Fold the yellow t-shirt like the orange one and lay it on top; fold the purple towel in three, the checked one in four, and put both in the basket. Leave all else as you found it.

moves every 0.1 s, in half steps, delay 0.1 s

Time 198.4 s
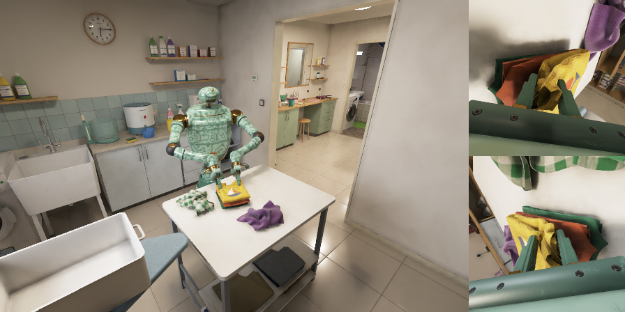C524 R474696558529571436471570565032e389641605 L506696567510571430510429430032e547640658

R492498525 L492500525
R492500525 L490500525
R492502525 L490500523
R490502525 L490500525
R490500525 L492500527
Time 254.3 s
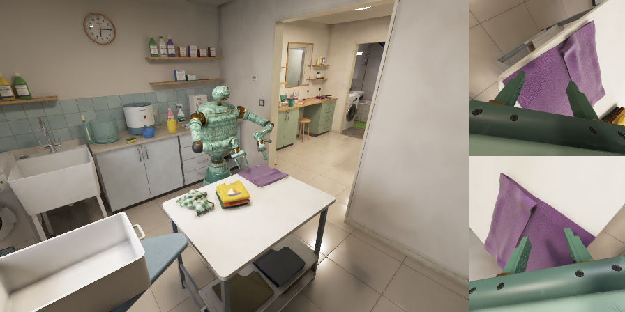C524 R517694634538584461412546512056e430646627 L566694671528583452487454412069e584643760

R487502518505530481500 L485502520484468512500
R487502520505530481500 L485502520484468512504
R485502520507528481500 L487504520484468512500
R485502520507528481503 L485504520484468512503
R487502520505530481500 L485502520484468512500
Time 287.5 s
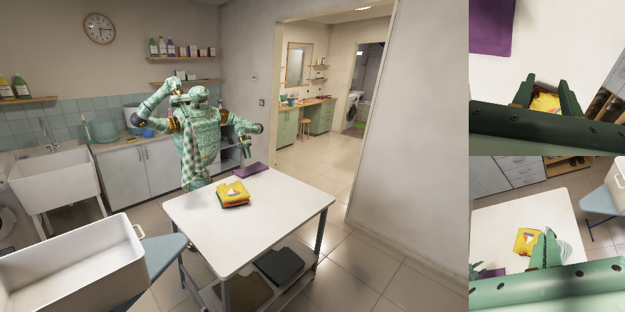C524 R435568544542574447422500438002e360576559 L524663614526591467556458429039e549631690

R500450500e496450510 L500450502e499436506
R500458500e497458508 L500460502e497448506
R500460502e499460506 L500462500e495452503
R500462500e499460506 L498460500e495450503
R500460500e499458506 L500458500e495448503
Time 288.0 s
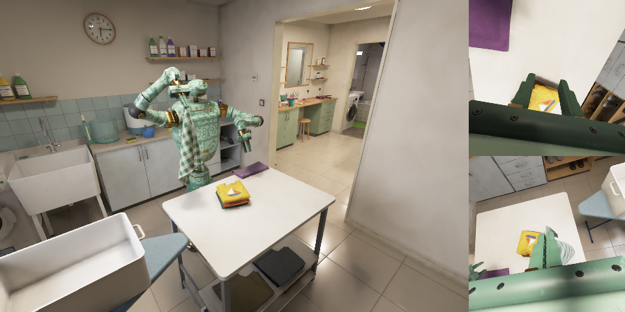C524 R435556544542574447422500438002e359563561 L524651614526590466556457429039e549614691

R500460500e499458506 L500460500e495448503
R500462500e499458506 L500462500502502500500e495448503
R500472498500500502500e495464503 L500472500e495454503
R500486498e496478501 L500486500e497470504
hold
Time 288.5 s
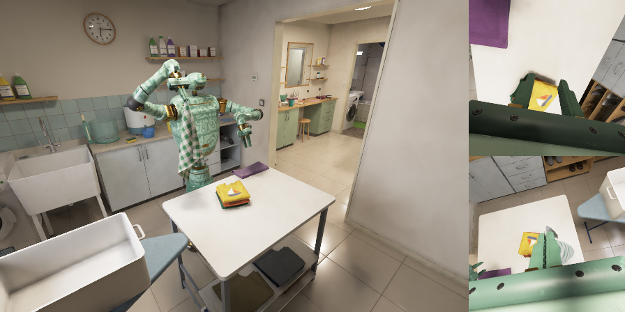C524 R435548544542574447421500438002e358553563 L524643614526591467556458429039e548601692

R500500500
hold
R500496502
hold
B497501500
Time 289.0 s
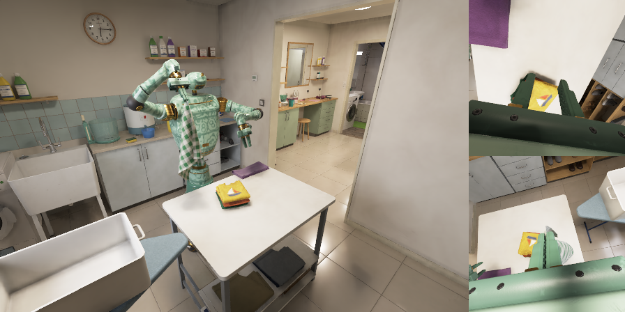C524 R435548544541574447421499438002e358552563 L524643614526591467556458428039e548599693

B490506500
B479512500
B469518500
B461521500
B457524501
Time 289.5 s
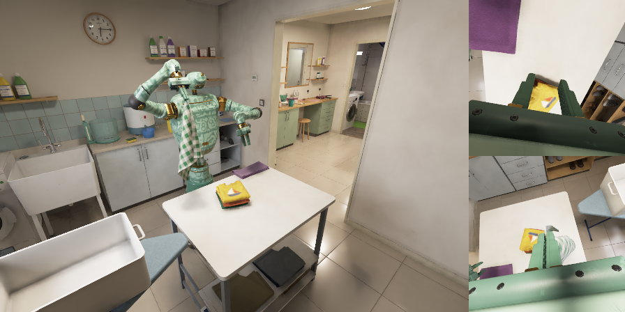C524 R434548554541574447421500438002e356552571 L522643625526591467556458428039e546599701

B456524501
B459523500
B466519500
B474515500
B485508500
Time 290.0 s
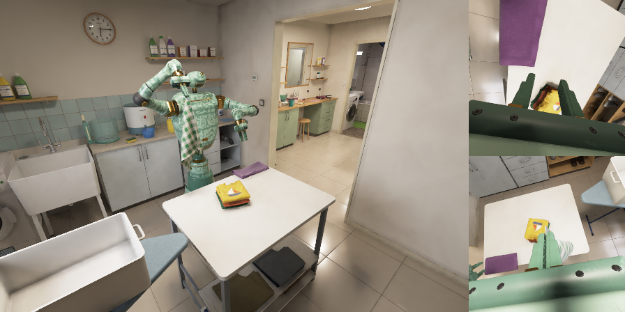C524 R430547579541574447422499438002e353552595 L518642649526591467556458429039e542599725

B495504500
B500506500
B501512500
B500520500
R504494511500500500500 B500527501
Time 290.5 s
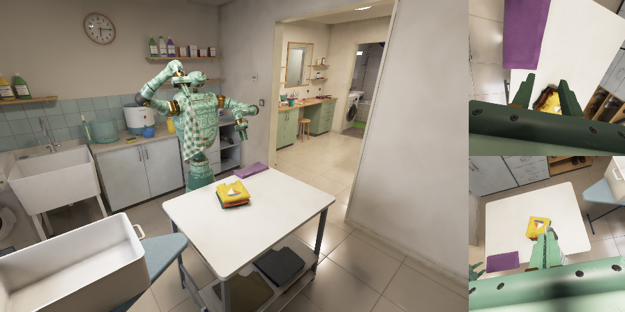C524 R432548582542574447422500438002e354552601 L520643652526591467556458428039e543599731

B500534501
B500539500
B500545500
B500549500
R501498506 B500553500
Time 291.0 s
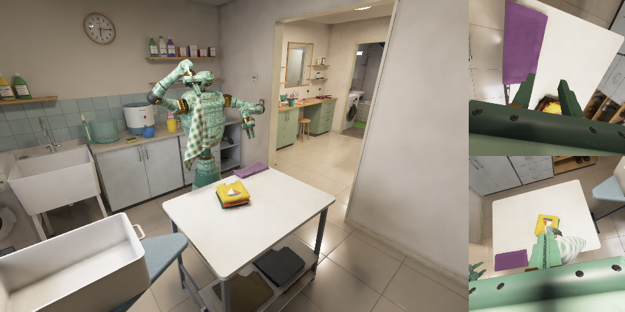C524 R448548594542574448422500438002e368552612 L536643665526591467556458429039e558599743

B500556500
B500559501
B500559501
B500559501
B500559500
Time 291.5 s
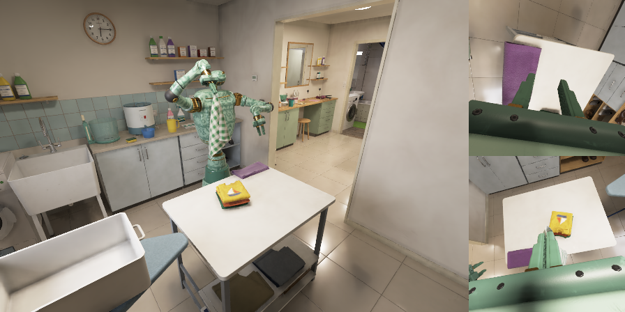C524 R472548614542574447422500438002e392552630 L560643684526591467556458429039e581599761

B500558500
B500555500
B500552501
B500548501
B500543500
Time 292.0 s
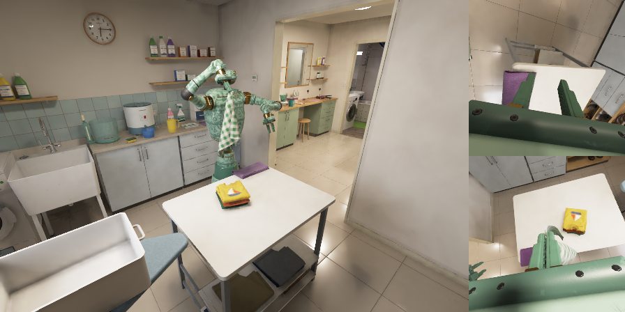C524 R495548632542574447422500438002e415552649 L583643703526591467556458429039e604599780

B500537500
B500531500
B500524500
B500517500
B500510500
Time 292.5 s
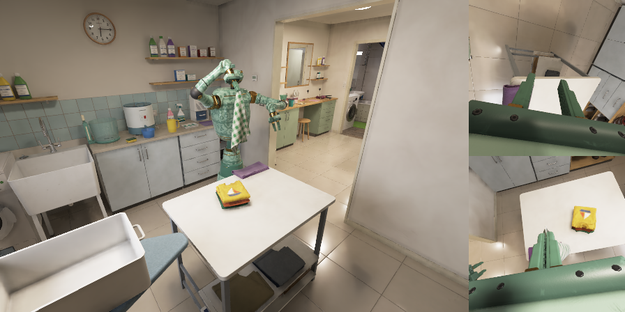C524 R507548642542574447422500438002e429552660 L595643713526591467557458429039e618599791

hold
B500504496
B500507490
B500513483
B500518477
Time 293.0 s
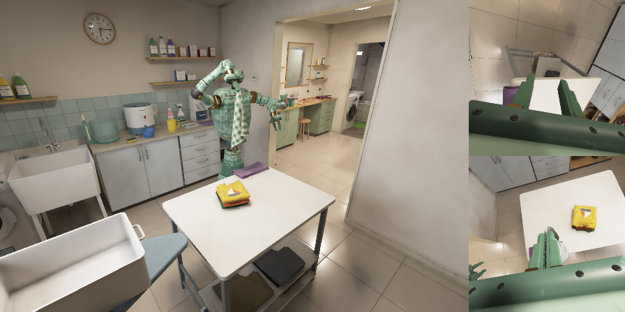C524 R508548644541574447421500439002e431552663 L597642713525591467555458428039e622599792

B500523471
B501526466
B501530460
B502535454
B502539449
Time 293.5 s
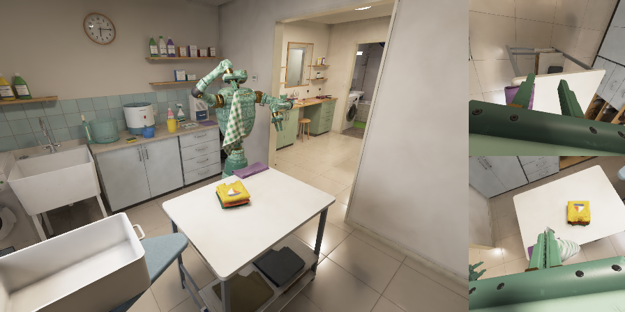C524 R502548651534574442414500449002e429552678 L600642709521591464546458422039e632599785

B502543445
B503546440
B503549436
L500500500 B504552432
B504555429
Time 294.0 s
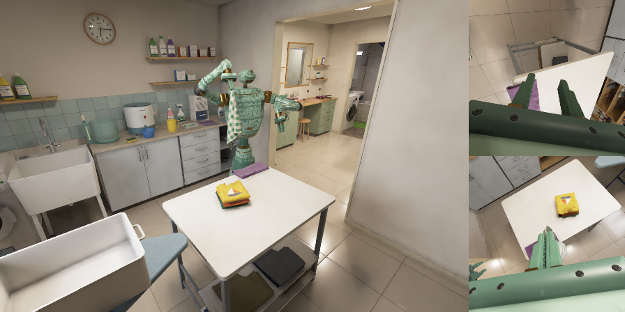C524 R495548664521574436405500468002e429552705 L603642700513591460528458414039e650599768

B504557426
B504559424
B504560421
B505561419
B505562418
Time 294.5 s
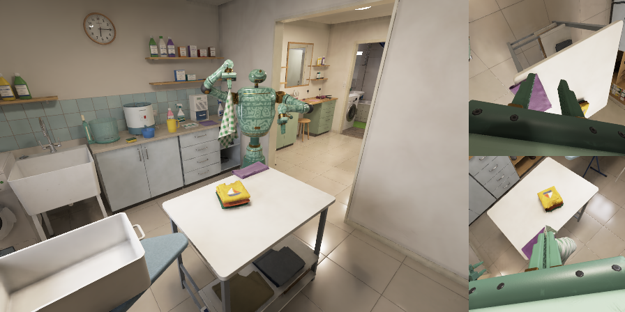C524 R491548681505574433400500493002e438552740 L604642689503591458506458409039e668599741

B505563419
B505563418
B505563419
B505562419
B505561421
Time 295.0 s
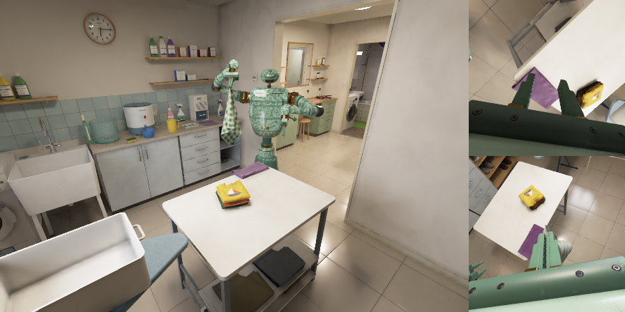C524 R492548704483574435403500525002e458552774 L601642675489591460477458412039e678599707

B504560422
B504558424
B504556426
B504554430
B503551434
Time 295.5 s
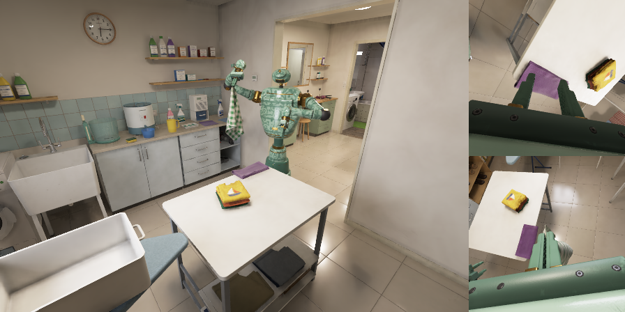C524 R498548722466574442414500551002e485552799 L595642664478591464453458422039e678599673

B503548438
B503545442
B502542446
B502538450
B501534456
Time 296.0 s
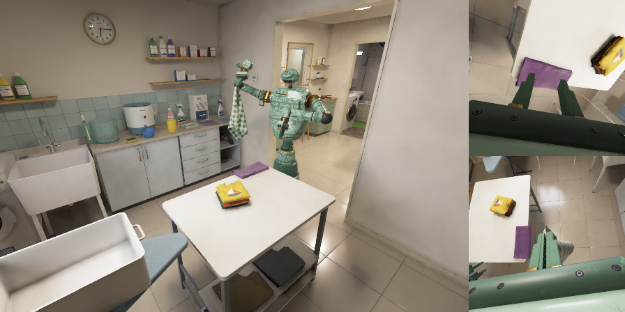C524 R506548734454574451427500568002e511552813 L589643657471591470438458434039e671599648

B501529462
B501525467
B501520473
B500516479
B500511485
